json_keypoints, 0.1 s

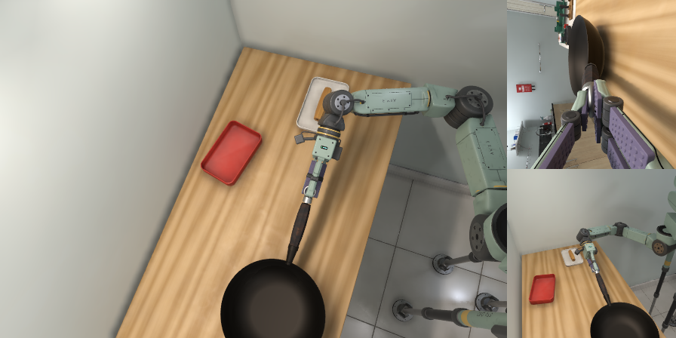R 643 197 142, -36 87 -35, 22 -28 -93, 5. Base. Camera 458 408 1117, 33 -14 -93, -71 -68 -15
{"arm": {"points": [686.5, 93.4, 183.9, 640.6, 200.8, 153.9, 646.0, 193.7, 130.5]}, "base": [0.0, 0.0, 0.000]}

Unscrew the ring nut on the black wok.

{"arm": {"points": [686.8, 93.9, 184.6, 636.8, 198.0, 150.4, 649.5, 197.1, 135.0]}, "base": [0.1, 0.0, 0.000]}
